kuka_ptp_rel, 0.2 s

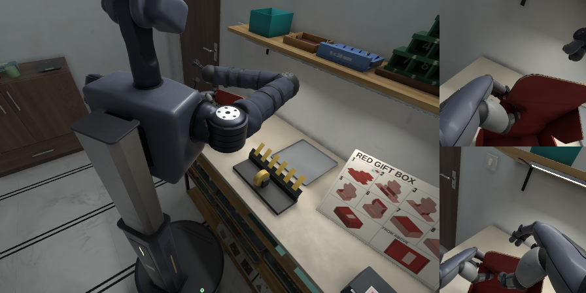R joints 91 19 -95 111 32 -89 117, 570 22 307, 38 23 -89, 90 -31 31, 60, tips 15 9 124, 24 84 125, 6 84 125, -10 40 66, -21 39 59. L joints 59 42 -81 91 64 -14 73, 609 37 177, 0 -85 -52, -100 0 0, 3, tips 13 -36 123, 21 -53 123, 5 -55 124, -10 -43 56, -22 -42 51. Torso joints 781. Base. Camera -355 -392 807, 68 30 -67, 42 -91 2

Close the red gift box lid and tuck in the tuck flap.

R: PTP_REL {A1 0.01, A2 -0.01, A3 0.01, A4 0.04, A5 0.00, A6 -0.05, A7 0.01}
R: GRIP(60.2)
L: PTP_REL {A1 -0.04, A2 0.03, A3 0.05, A4 0.06, A5 -0.08, A6 -0.03, A7 0.05}
L: GRIP(0.0)
L: SET_index({index_x 0.6, index_y -1.2, index_z 1.1})
